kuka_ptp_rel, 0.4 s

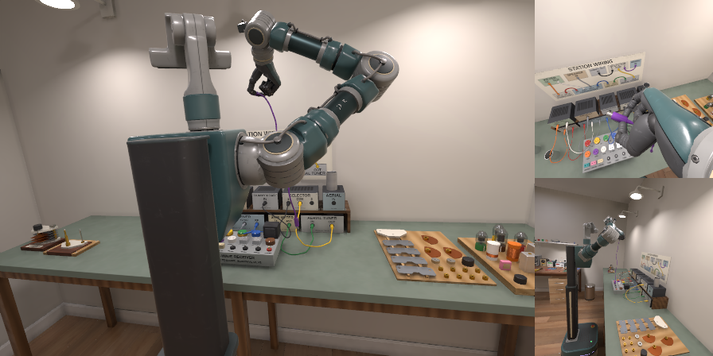R joints 131 43 -68 116 98 -102 124, 399 -43 618, 26 55 -79, 83 -54 -11, 2, tips 18 34 106, 18 58 108, 6 45 62, -10 43 56, -23 43 51. Torso joints 771. Base. Camera -478 -245 529, 96 20 -21, 19 -98 -6

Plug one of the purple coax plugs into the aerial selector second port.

PTP_REL {A1 0.00, A2 0.05, A3 0.02, A4 0.02, A5 0.01, A6 0.00, A7 -0.02}
GRIP(0.0)
